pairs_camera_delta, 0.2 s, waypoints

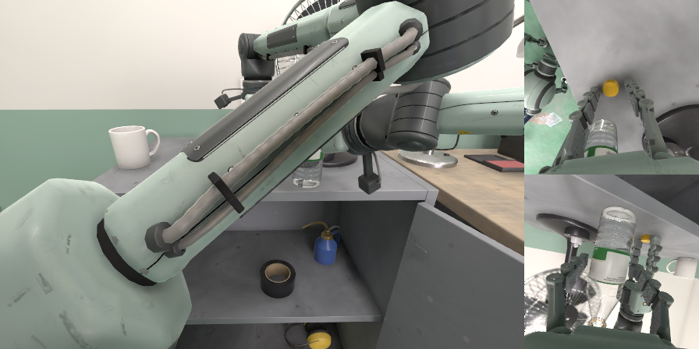R 95 -61 488, -28 0 96, -95 12 -28, 86. L -8 -18 558, 0 92 39, -2 -39 92, 50. Head 44 23. Camera 1125, 0 -92 -39

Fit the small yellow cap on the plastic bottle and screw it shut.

R: position x=-4 y=-1 z=+17 rotation rx=-0.1 ry=+0.2 rz=+0.1 | L: position x=+0 y=+2 z=+1 rotation rx=+0.0 ry=+0.1 rz=-0.1 | head pan=+0.6 tilt=+0.0
